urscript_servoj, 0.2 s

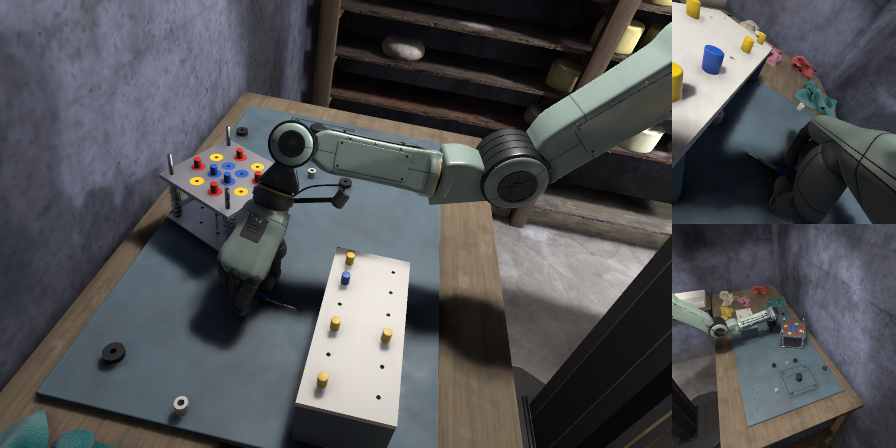R joints -7 33 62 34 -81 -68, 688 201 893, 0 0 -100, 27 96 0, 10, tips 22 36 129, 23 77 130, 8 53 89, -13 49 80. Torso joints 732. Base. Camera 547 664 1493, 5 -75 -66, -98 -17 12
servoj([-0.1299, 0.5844, 1.0789, 0.5959, -1.4113, -1.1893])
rq_move(232)
set_thumb([0.022, 0.036, 0.129])
set_index([0.023, 0.077, 0.130])
set_middle([0.008, 0.053, 0.089])
set_ring([-0.013, 0.049, 0.080])
set_torso([0.732])
set_base([0.000, 0.000, 0.0000])

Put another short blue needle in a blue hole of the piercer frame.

servoj([-0.1299, 0.5840, 1.1117, 0.5933, -1.4380, -1.1710])
set_index([0.023, 0.078, 0.130])
set_ring([-0.013, 0.048, 0.079])
set_base([0.000, 0.000, 0.0001])
